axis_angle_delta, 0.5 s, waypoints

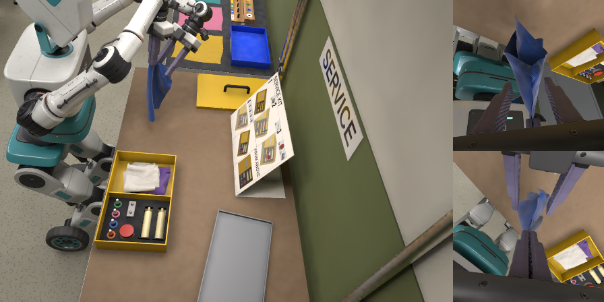R 381 39 301, -10 -10 -99, 67 -74 0, 2. L 416 69 246, -54 -48 -69, 67 -74 0, 56. Base. Camera 494 -1046 1131, 13 63 -77, 99 -4 13

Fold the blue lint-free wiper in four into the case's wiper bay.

right gripper: 0.0
left position: -0.2 -0.4 -0.4; rotation: -0.79 0.58 -0.19 0.1; gripper: 2.6
base: 0.0 0.0 0.0
